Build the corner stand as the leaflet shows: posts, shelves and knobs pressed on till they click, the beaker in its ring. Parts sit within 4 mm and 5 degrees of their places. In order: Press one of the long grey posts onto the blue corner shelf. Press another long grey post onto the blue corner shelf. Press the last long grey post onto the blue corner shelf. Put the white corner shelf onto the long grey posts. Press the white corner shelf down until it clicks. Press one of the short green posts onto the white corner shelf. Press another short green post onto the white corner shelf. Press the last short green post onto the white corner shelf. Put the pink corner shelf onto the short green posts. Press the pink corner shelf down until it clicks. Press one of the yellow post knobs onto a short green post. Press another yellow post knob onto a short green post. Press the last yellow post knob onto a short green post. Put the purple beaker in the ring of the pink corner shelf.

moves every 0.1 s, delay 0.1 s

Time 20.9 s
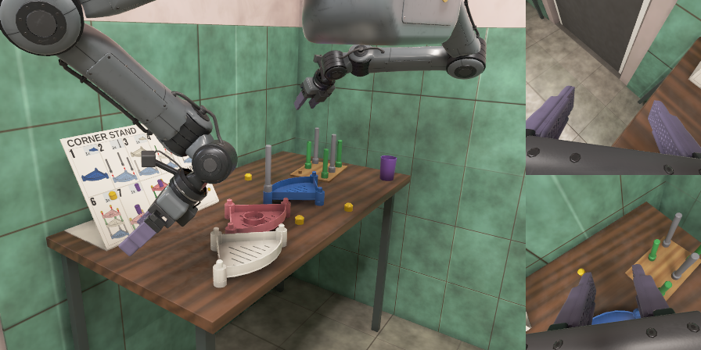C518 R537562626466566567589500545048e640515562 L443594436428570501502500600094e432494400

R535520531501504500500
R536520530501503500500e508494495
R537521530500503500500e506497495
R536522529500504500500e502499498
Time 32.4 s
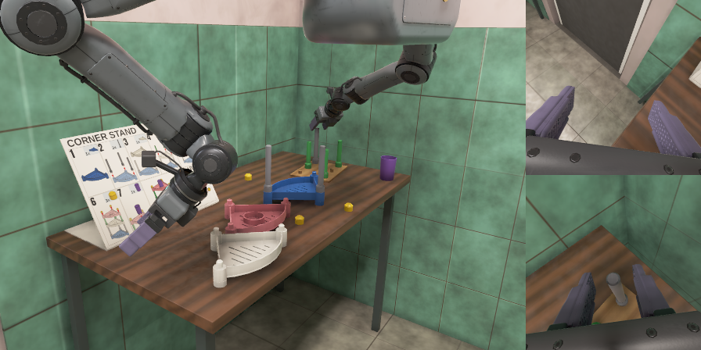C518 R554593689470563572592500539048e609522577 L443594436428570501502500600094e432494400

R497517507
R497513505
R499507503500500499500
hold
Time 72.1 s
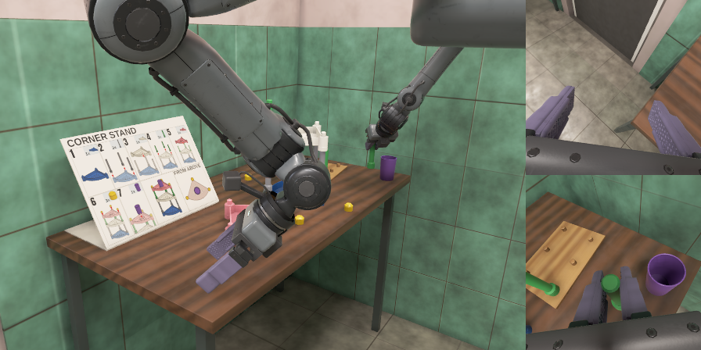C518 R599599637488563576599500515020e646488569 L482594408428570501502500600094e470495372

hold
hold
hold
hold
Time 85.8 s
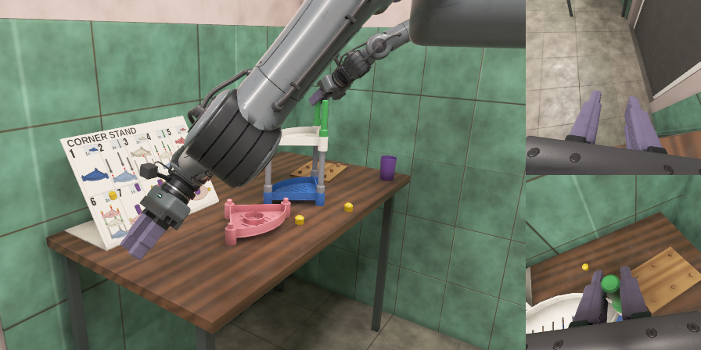C518 R543557623450561561578501563020e645474572 L440602437444570455438500578032e495532380

R501508498
R502503497
R502500497
hold
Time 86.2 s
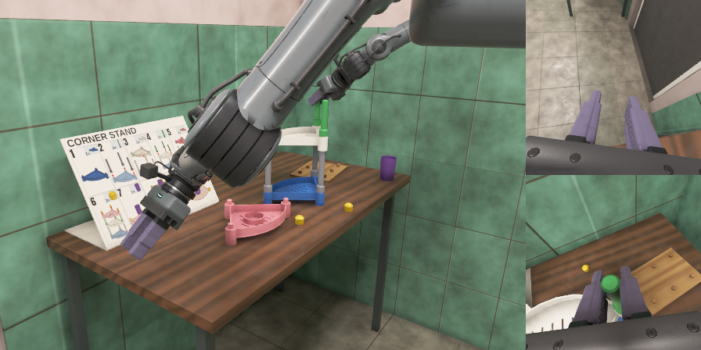C518 R543557623450561562578501563020e645474572 L440602437444570455438500578032e495532380

hold
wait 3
R499500500
hold
hold
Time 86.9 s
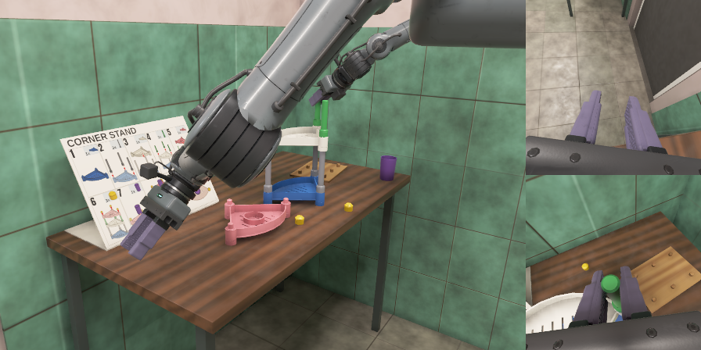C518 R544557623450561561578501563020e645474572 L440602436444570455438500578032e495532380

hold
R500500500500500500528
hold
hold
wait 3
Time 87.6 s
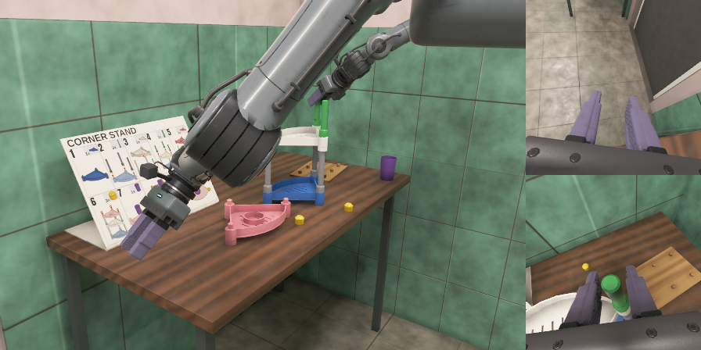C518 R543557623450561561578501563040e645474572 L440602436444570455438500578032e495532380

hold
hold
R500491500
R500476500500501500500
R502462499
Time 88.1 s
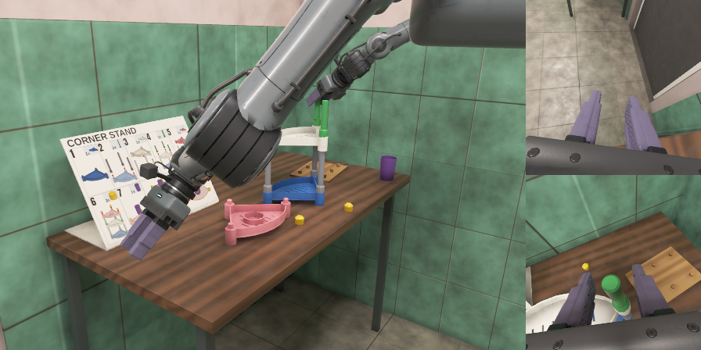C518 R543556623450561561578501563048e645474572 L440602436444570455438500578032e495532380

R505453496500502499500
R512462489
R521484478500502500500
R523511473500502500500
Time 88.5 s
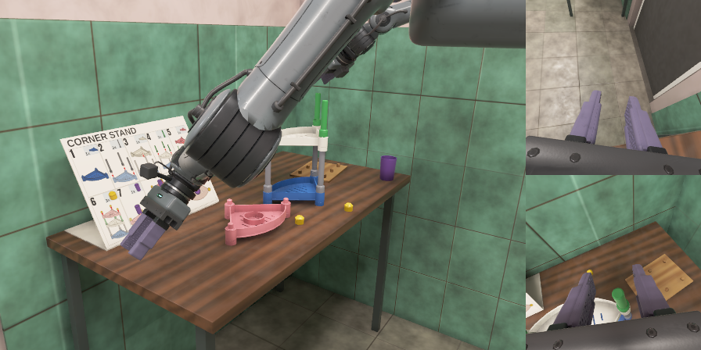C518 R546538620452561562579500561048e653469570 L440602437444570455438500578032e495532380

R514533477500502500500
R505539484500502500500
R500534492e488507504
R499522497500501500500
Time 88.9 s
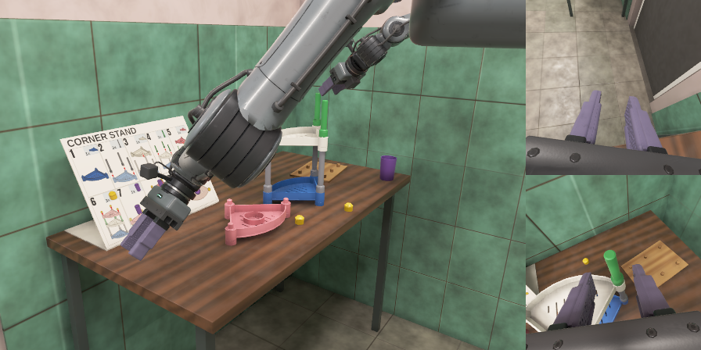C518 R553548611454562564581500559048e657472568 L440602436444570455438500578032e495532380

R500509500
R501503500
hold
hold
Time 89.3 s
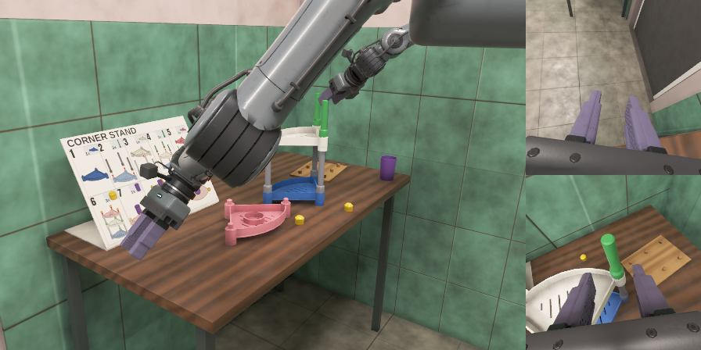C518 R553554610454561564581500558048e654473569 L440602436444570455438500578032e495532380

B501500497
B501500490
B500500479
B500500467
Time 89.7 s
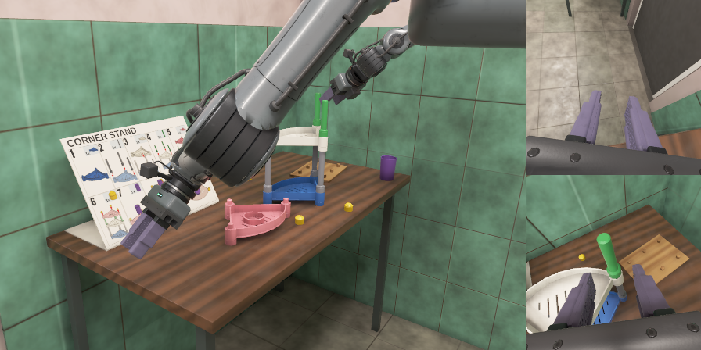C518 R555554611455562565582500557048e656473568 L440602439443570456439500579032e494532381

B500500456
B500500447
B500500439
B500500433
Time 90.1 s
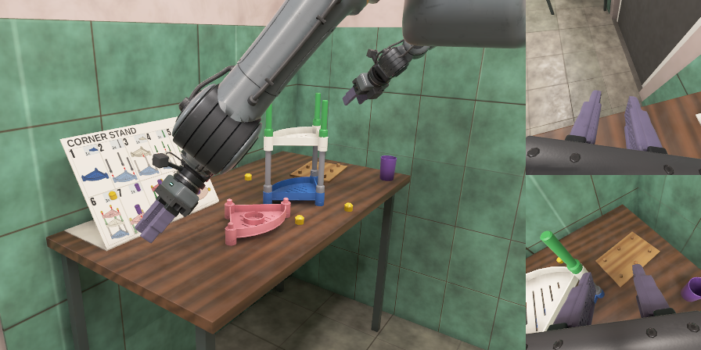C518 R578554614464561570589500546048e672473559 L441602458438569463449500586032e488532395

B500500428
B500500425
B500500424
B500500424
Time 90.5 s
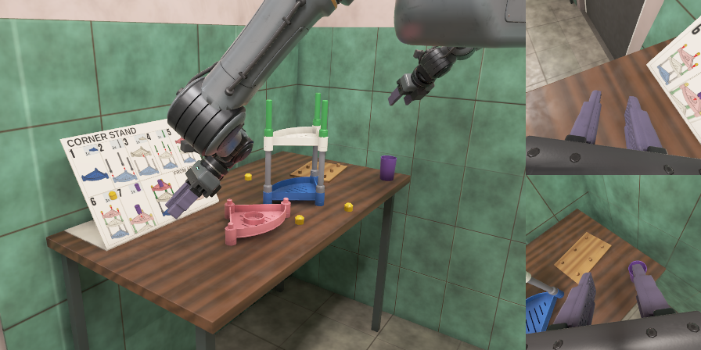C518 R617554614480561576597500526048e698473539 L450602491432569478469500595032e482532419

B500500426
B500500430
B500500435
B500500442
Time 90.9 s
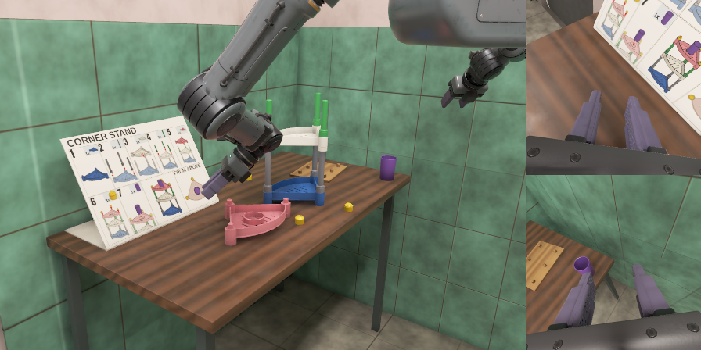C518 R657554604498561579600500503048e718473513 L467602522428569494492500600032e481532445

B500500451
B500500460
B500500470
B500500482
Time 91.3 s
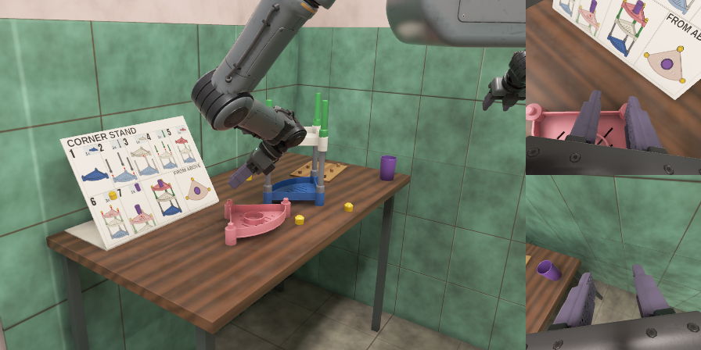C518 R682554592510561578599500487048e729473492 L482602541428569505508500600032e484532462

B500500493
hold
hold
L506506503500496500500
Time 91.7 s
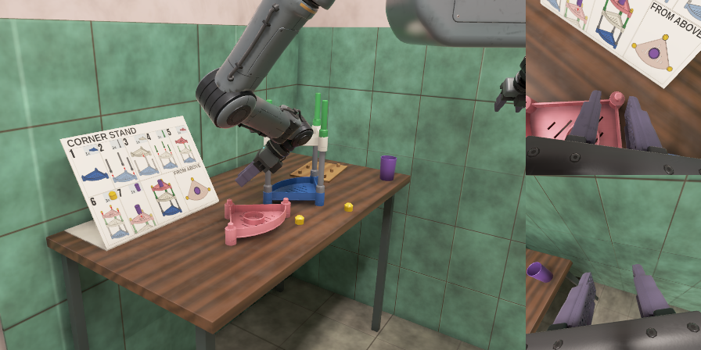C518 R687554589513562578599500484048e731473488 L485602545428569508511500599032e484532466

L513513507500492500500
L519517510500489500500
L519517510500488501500
L516515508500490501500
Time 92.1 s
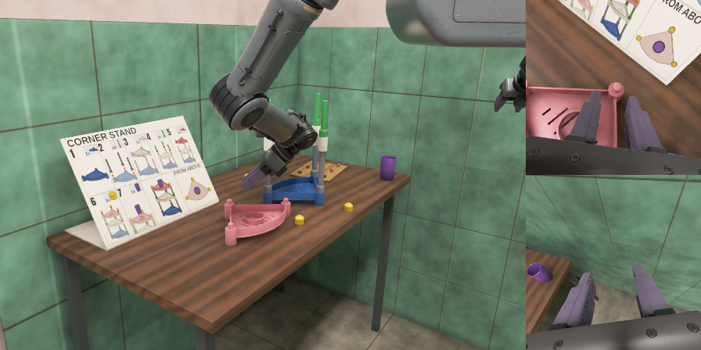C518 R688554589513561578599500484048e731473488 L490607547428569500500500600032e493534472

L512511506501493500500
L506506503
L502502501500499500500
L500500500
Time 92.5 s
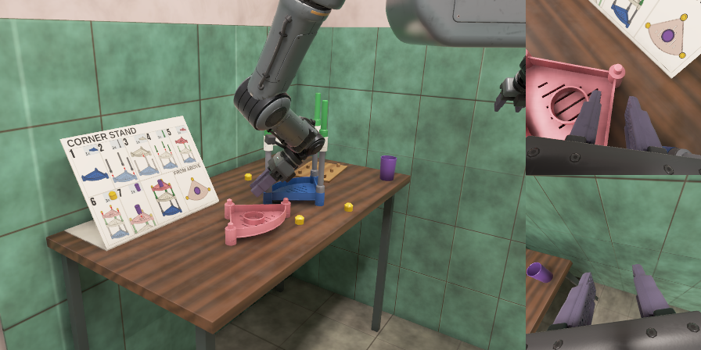C518 R688554589513561578599500484048e731473488 L495612550428569492489500599032e502535479

hold
L499501500
L494509500
L489517499
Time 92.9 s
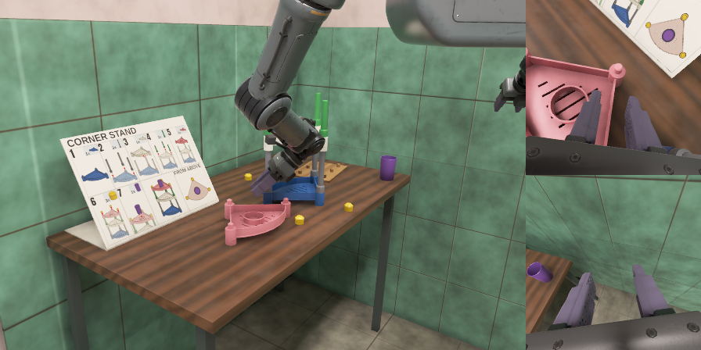C518 R687554589513562578599500484048e731473488 L495612550428569492489500599032e502535479

L488520499
L491520500
L496518500500501499500
L499515500
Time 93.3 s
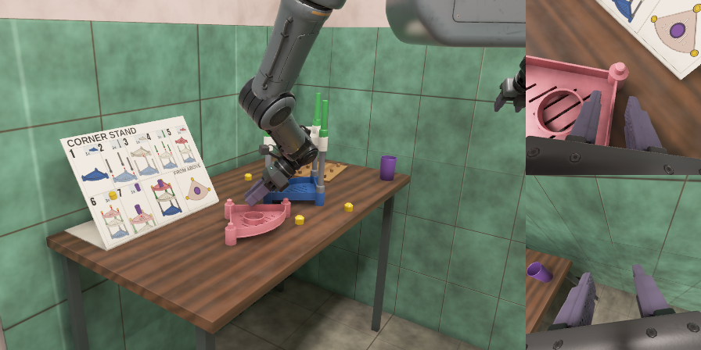C518 R687554589513562578599500484048e731473488 L490620550428569492488500599032e505535481

L499509499
hold
hold
L500500500500500500468
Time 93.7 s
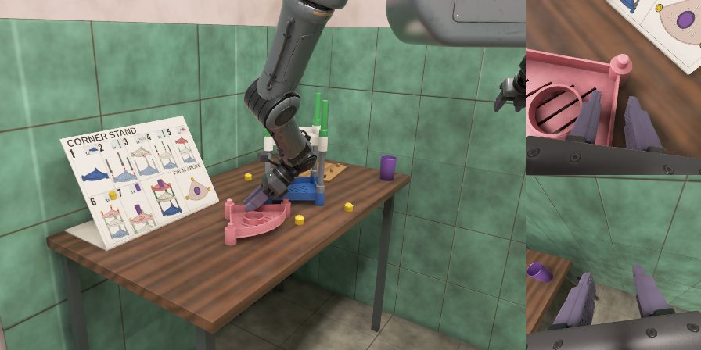C518 R687554589513562578599500484048e731473488 L490624550428569492489500599032e507535482

hold
hold
hold
hold
hold
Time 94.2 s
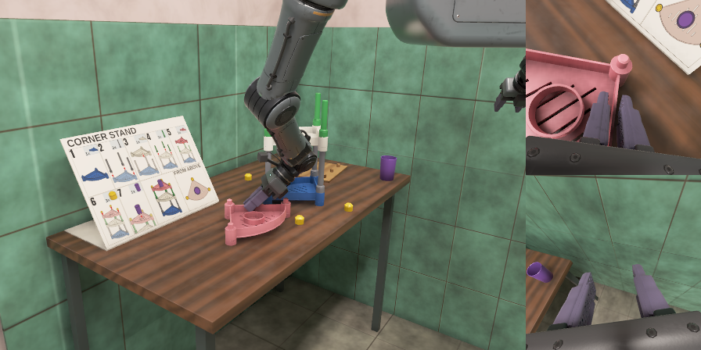C518 R687554589513562578599500484048e731473488 L490624550428569492489500599008e507535482

hold
hold
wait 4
L500490501500505500500
L500480502500510500500
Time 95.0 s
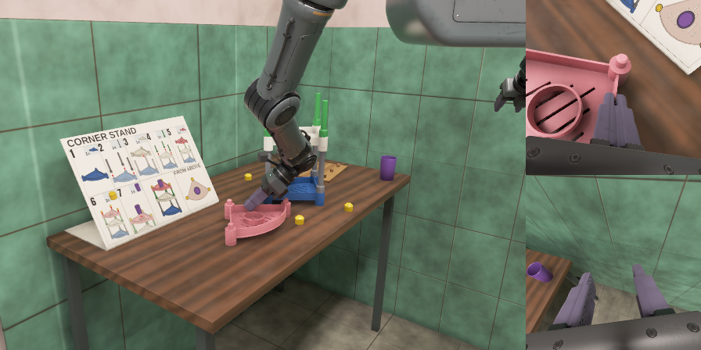C518 R688554589513561578599500484048e731473488 L490624550428569493490500600002e507535482

L499476502500513500500
L500474503500516500500
L501473503500518501500
L501473502499518501500
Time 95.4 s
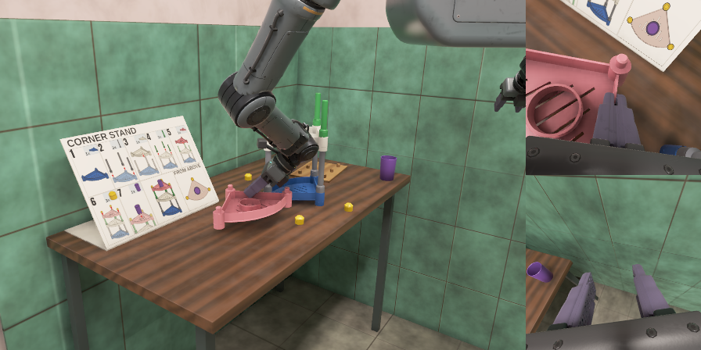C518 R688554589513562578599500484048e731473488 L490613551429569510513499599002e494533475

L502474502499518500500
L503474503500518500500
L503474502500518500500
L503473502500518500500
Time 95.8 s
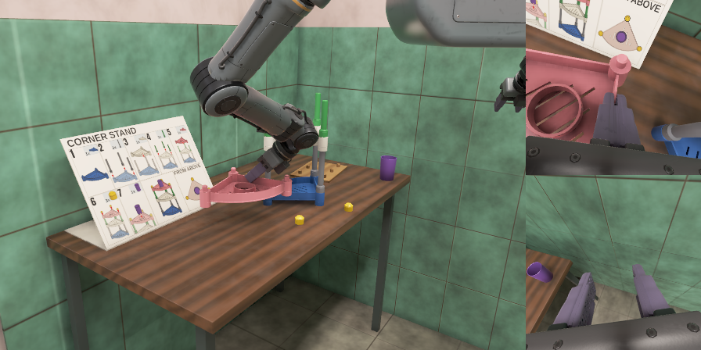C518 R688554589513562578599500484048e731473488 L492601552434569529540500592002e481527470

L503474502500518500500
L503474502499518500500
L504473501499517500500
L505473501500517500500
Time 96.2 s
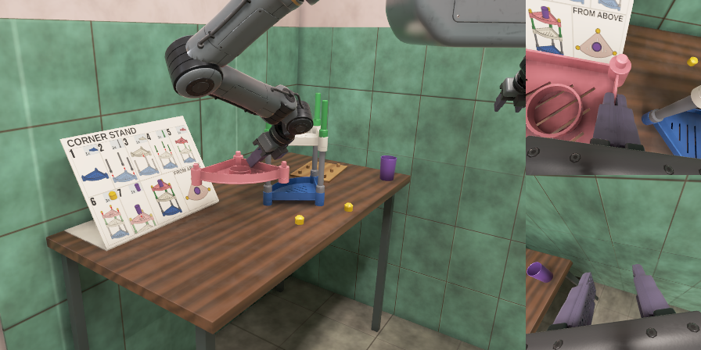C518 R687554589513562578599500484048e731473488 L493589553445569546564500577002e469517466

L506473501500518500500
L506473501500518501500
L506474500500518501500
L507474499500518500500e483475487
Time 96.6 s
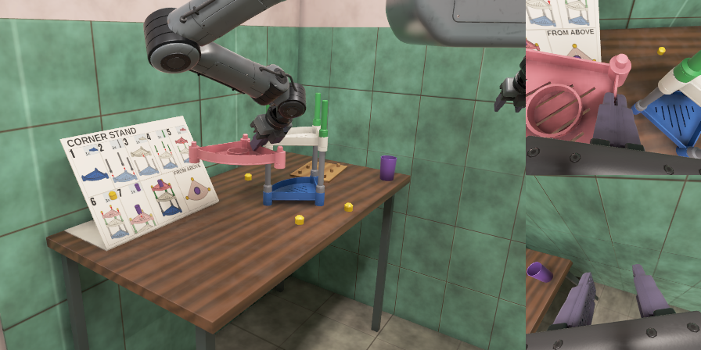C518 R687554589513562578599500484048e731473488 L496577553459569560583501556002e460505463

L507474499500518500500
L507474499500518500500
L507473499500518500500
L508474498500518500500
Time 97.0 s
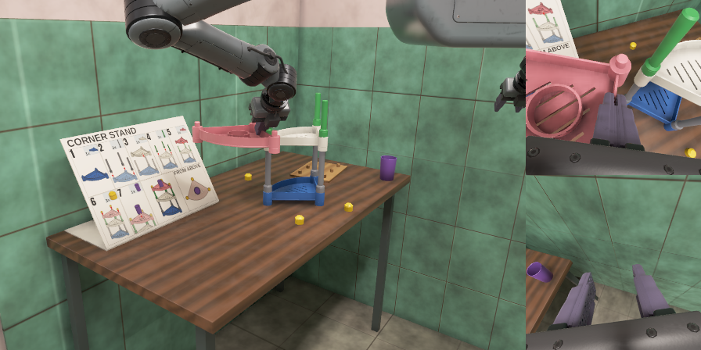C518 R688554589513562578599500484048e731473488 L499565552477569569595500532002e453494457

L509475499500518500500
L509476500499518500500
L509476500500518500500
L509478500500518500500
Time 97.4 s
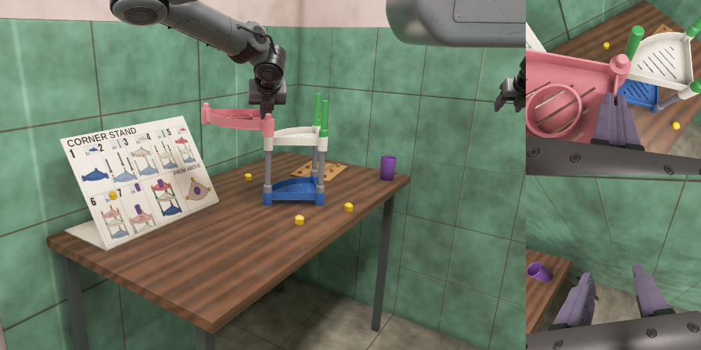C518 R688554589513562578599500484048e731473488 L503554552497569572600500504002e449485451

L510479501500518500500
L510479503500518500500
L510480503500518500500
L510481504500518501500
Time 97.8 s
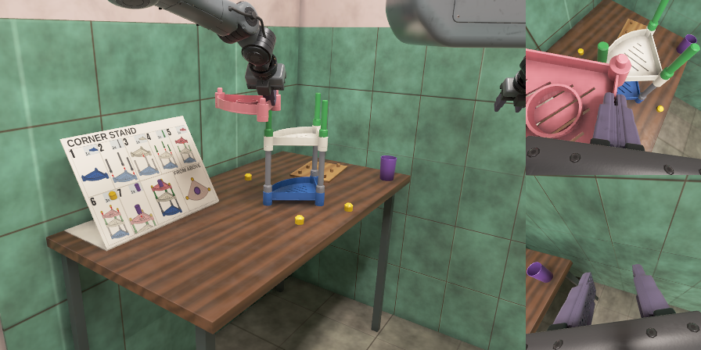C518 R688554589513562578599500484048e731473488 L508545553517569570597500476002e448478448

L511480506500518501500
L514478508500518500500
L516478511500518500500
L517479515500518500500
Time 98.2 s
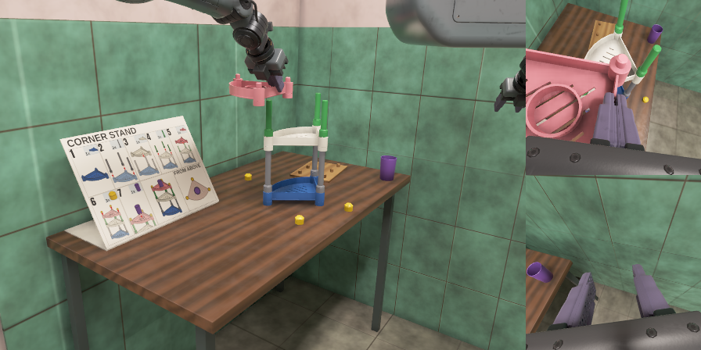C518 R687554589513562578599500484048e731473488 L513536556536569563587501450002e448476449

L518481518500518500500
L519484519500518500500
L519487521500518500500
L519490522501518501500
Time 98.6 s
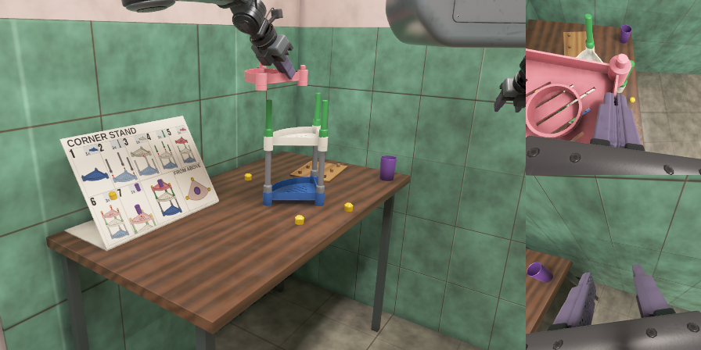C518 R687554589513561578599500484048e731473488 L521529564552569550569500428002e450480460

L518493521501518501500
L516497519500517500500
L514500516500517500500
L513504514500518501500
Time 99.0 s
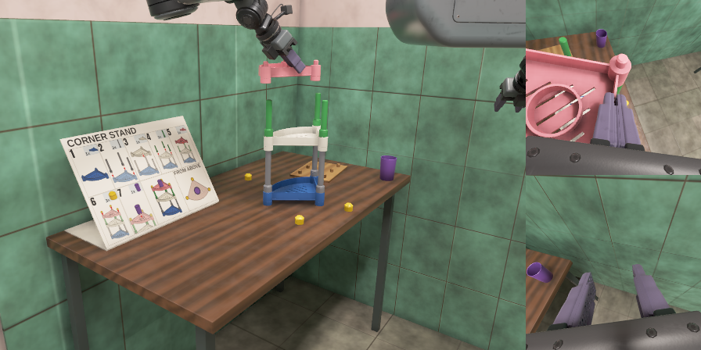C518 R687554589513561578599500484048e731473488 L529526572564569534547500412002e457483477

L511508512500518501500
L510512510500518500500
L508518507500517500500e524493531
L506521504501516501500e522490527
